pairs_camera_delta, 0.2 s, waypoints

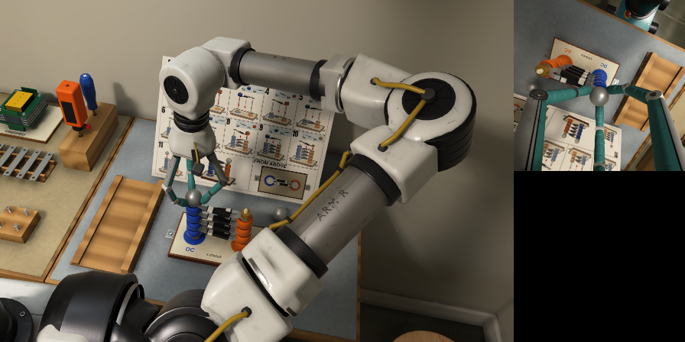R -130 52 906, -9 67 74, -95 -28 14, 28, tips 0 -21 199, 18 10 199, -18 11 199. Base. Camera 870, 9 -67 -74

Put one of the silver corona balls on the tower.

position x=+0 y=-1 z=-1 rotation rx=-0.4 ry=+2.6 rz=+3.0 grip=-1 thumb thumb_x=+0 thumb_y=-1 thumb_z=+0 index index_x=+1 index_y=+0 index_z=+0 middle middle_x=-1 middle_y=+0 middle_z=+0 | base forward=+0 left=+0 turn_left=+0.0
